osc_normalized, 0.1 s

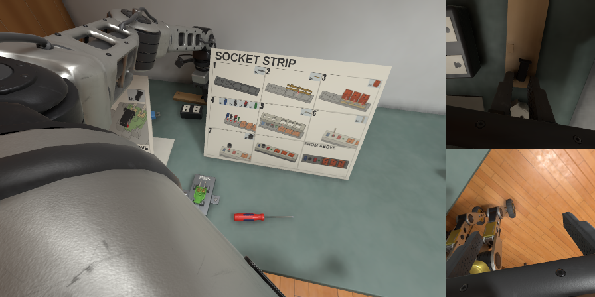R 270 -353 1141, 0 0 -100, 0 -100 0, 110. L 489 539 827, 2 -4 -100, 91 42 0, 20. Base. Head 46 53. Camera 92 53 1329, 42 43 -80, 72 -70 0

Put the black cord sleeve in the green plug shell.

[0.000, 0.000, 0.000, 0.000, 0.000, 0.000, -1.00, 0.000, 0.000, 0.000, 0.000, 0.000, 0.000, 0.87, 0.000, 0.000, 0.000, 0.000, 0.000]
